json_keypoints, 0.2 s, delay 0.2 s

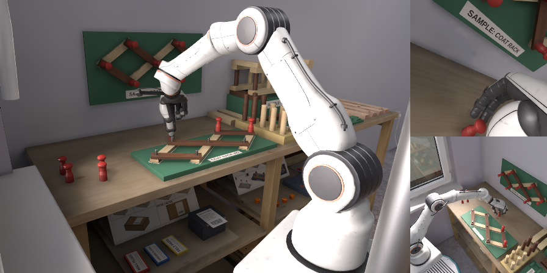R 781 -239 44, -1 -14 -99, 73 -68 9, 34, tips 21 38 176, 34 94 178, 9 94 178, -14 57 94, -30 55 85. Base. Camera -72 601 444, 59 -74 -34, -77 -63 3
{"arm": {"points": [782.2, -221.9, 163.1, 760.9, -220.0, 41.9, 800.4, -257.1, 46.6], "thumb": [21.0, 38.3, 176.3], "index": [33.8, 94.0, 177.7], "middle": [9.0, 94.1, 177.9], "ring": [-13.8, 56.8, 94.0], "little": [-30.4, 55.3, 84.6]}, "base": [0.0, 0.0, 0.000]}

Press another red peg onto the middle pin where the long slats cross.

{"arm": {"points": [782.1, -221.5, 162.2, 764.4, -223.1, 41.4, 796.7, -253.4, 45.2], "thumb": [21.0, 43.3, 176.2], "index": [33.8, 88.7, 177.8], "middle": [9.0, 87.3, 177.9], "ring": [-13.9, 57.2, 93.9], "little": [-29.7, 55.5, 83.7]}, "base": [0.0, -0.1, 0.000]}
